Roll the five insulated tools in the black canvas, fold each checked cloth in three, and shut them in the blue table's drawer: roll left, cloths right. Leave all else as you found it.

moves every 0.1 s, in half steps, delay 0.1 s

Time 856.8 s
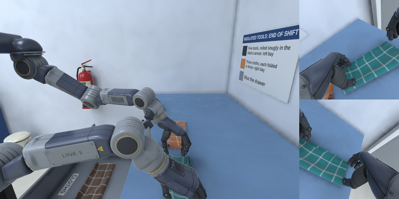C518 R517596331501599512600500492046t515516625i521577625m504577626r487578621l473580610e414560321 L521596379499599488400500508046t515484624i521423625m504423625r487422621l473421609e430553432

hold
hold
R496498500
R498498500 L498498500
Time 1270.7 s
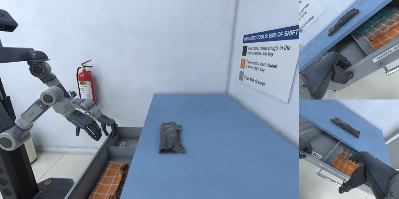C518 R423596419495598518599507491095t515492624i521601625m504602625r487602622l472601604e339593411 L432629471507600494401507510011t515464624i522438626m504437625r488436621l472440609e346593531

B497500500
B496500500
B495500500
B493500500
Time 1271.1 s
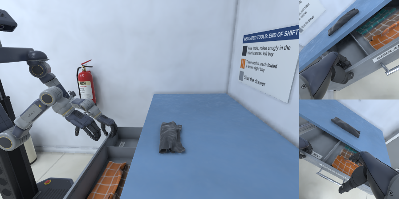C518 R421596419495598518599507491095t515492624i521601625m504602625r487602622l472601604e338593411 L431629471506600494401507510011t515463624i522438626m504437625r488436621l472440609e345593531

B492500500
B492500500
B491500500
B490500500
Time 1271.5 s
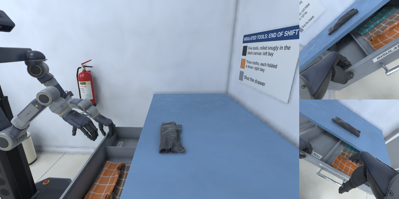C518 R418596419495598518599507491095t515492624i521601625m504602625r487602622l472601604e335593411 L427629472507600494401507510011t515463624i522438626m504437625r488436621l472440609e342593532

B490500500
B490500501
B490500501
B490500500
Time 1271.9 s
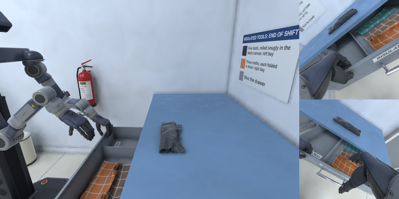C518 R414596420495598518599507491095t515492624i521601625m504602625r487602622l472601604e331593412 L423629472507600494401507510011t515463624i522438626m504437625r488436621l473440609e338593532

B491501500
B492501500
B493500500
B494500500
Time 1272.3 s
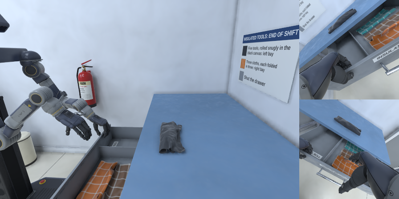C518 R410596420495598518599507491095t515492624i521601625m504602625r487602622l472601604e327593413 L419629473507600494401507510011t515463624i522438626m504437625r488436621l473440609e334593533

B496500500
B498500500
hold
B497500500
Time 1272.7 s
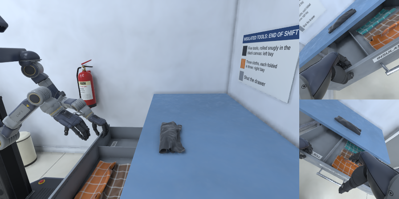C518 R408596420495598518599507491095t515492624i521601625m504602625r487602622l472601604e325593413 L417629473507600494401507510011t515464624i522438626m504437625r488436621l473440609e332593533

B494500500
B494500500
hold
hold
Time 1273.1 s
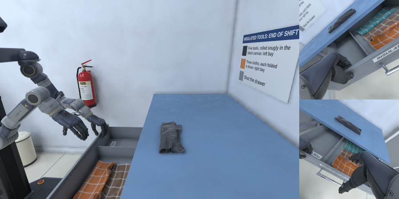C518 R406596421495598518599507491095t515492624i521601625m504602625r487602622l472601604e323593413 L415629473506600494401507510011t515464624i522438626m504437625r488436621l473440609e330593533

hold
hold
hold
hold
L494498501
